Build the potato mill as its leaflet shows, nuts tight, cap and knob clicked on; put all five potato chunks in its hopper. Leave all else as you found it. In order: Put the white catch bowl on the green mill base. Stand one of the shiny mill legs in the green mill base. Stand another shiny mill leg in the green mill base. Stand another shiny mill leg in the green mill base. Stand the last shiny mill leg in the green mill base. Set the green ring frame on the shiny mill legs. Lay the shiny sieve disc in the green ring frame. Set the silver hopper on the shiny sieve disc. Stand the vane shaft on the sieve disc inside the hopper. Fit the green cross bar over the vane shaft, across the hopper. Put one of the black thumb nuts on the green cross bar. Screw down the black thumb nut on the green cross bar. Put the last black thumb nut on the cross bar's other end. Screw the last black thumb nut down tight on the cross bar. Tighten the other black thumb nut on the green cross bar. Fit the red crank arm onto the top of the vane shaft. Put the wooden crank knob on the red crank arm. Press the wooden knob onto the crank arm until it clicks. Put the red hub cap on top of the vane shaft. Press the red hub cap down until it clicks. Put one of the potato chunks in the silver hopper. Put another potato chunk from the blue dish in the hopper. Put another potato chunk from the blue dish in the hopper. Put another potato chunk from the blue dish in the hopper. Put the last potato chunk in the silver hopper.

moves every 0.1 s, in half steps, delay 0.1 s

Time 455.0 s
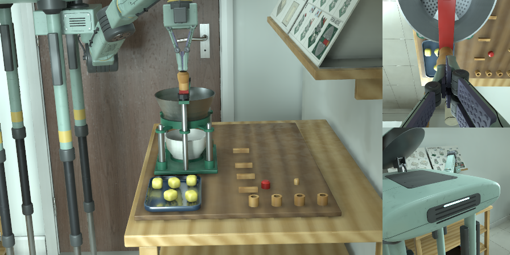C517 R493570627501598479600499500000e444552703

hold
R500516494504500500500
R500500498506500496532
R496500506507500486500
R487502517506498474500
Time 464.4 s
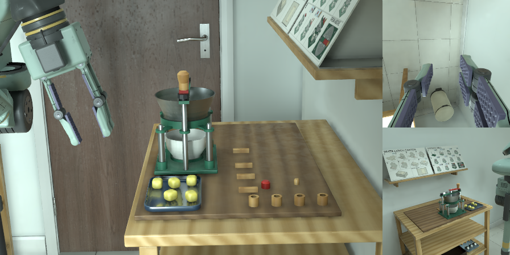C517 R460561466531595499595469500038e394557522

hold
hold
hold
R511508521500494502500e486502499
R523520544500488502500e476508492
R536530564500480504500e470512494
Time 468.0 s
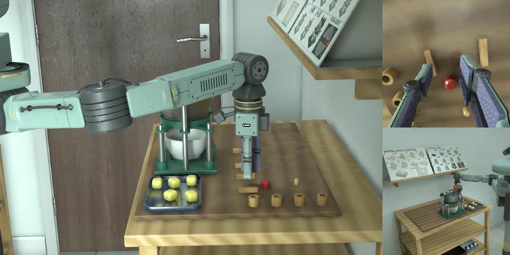C517 R531629597500600500523500597038e455576549

hold
R504500500
R518502499
R532504498
R542508499
R542510499
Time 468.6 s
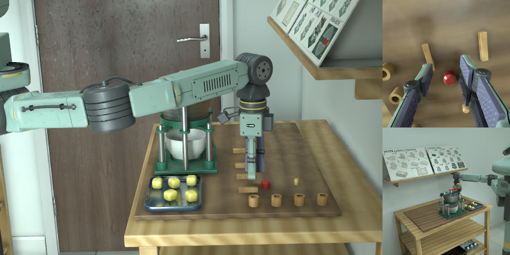C517 R535629596500600500523500597038e457576552

R530518500500500500500
R514526499
R504528498
R500524500
R500516500
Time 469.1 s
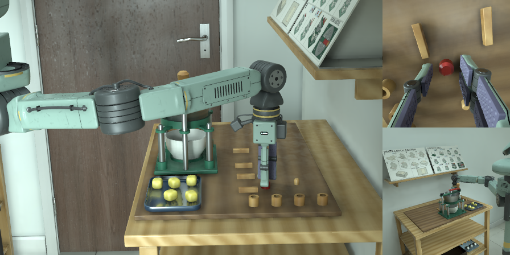C517 R541634596500600500523500597038e461579556

R500506500
hold
R500498500500500500462
hold
hold
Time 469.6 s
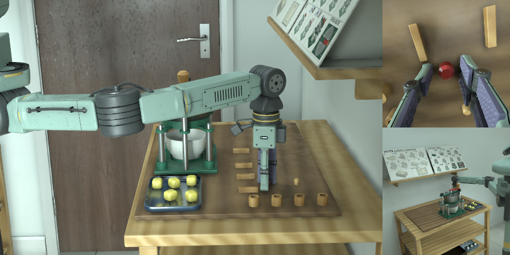C517 R541636596500600500523500597036e461580556

hold
hold
hold
hold
hold
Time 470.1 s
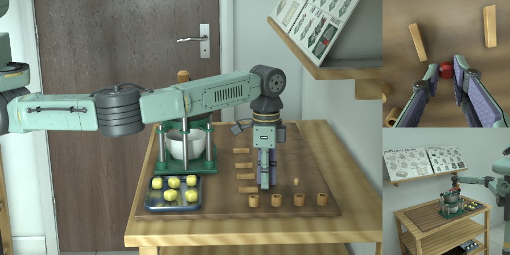C517 R541636596500600500523500597020e461580556

hold
hold
R498480502500502500500
R493458508500504500500
R479440521500512500500
R466436536500518500500
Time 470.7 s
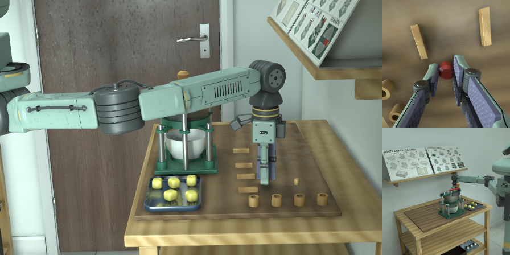C517 R541632597500600500524500597020e460578556

R457430547500524500500
R450426553502526500500
R450426553502526500500
R450424553500528502500
R453426551500530502500
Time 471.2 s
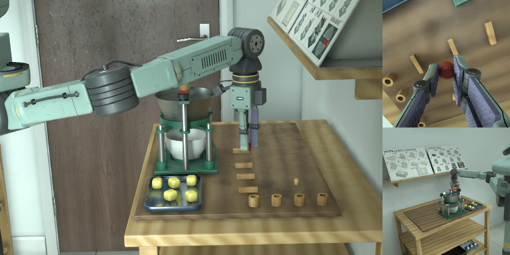C517 R529613609501600500544499590020e457567555

R453424551500532502500
R453424551502532502500
R451422551502534502500
R451426551500538500500
R448428553500542500500
